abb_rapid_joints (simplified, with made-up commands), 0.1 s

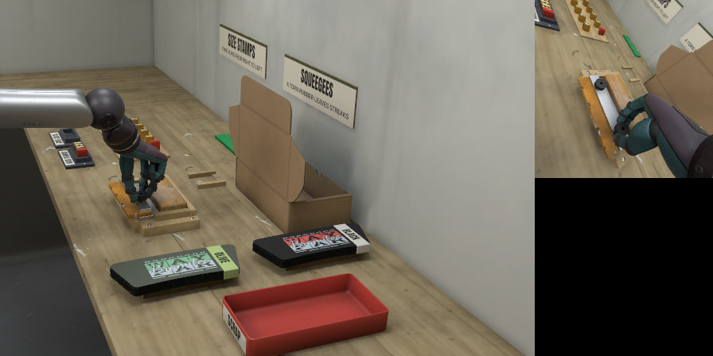R joints 59 74 81 82 -50 54 -41, 615 -66 68, 0 -2 -100, 60 80 -1, 19, tips 16 29 124, 24 63 125, 7 64 125, -10 42 56, -22 42 51. Torso joints 606. Base. Camera 684 -1385 631, 14 92 -37, 99 -13 4
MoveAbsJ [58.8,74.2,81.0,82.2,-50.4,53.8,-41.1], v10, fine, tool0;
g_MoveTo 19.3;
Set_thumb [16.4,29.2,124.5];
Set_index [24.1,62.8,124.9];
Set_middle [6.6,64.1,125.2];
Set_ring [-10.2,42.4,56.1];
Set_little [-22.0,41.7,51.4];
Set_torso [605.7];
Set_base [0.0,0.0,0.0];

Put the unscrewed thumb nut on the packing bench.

MoveAbsJ [48.1,82.1,86.8,61.2,-45.3,83.8,-80.1], v1000, fine, tool0;
g_MoveTo 4.5;
Set_thumb [14.9,43.9,120.0];
Set_index [22.9,57.9,123.4];
Set_middle [6.1,55.8,122.2];
Set_ring [-10.8,42.8,55.6];
Set_little [-21.5,41.3,51.6];
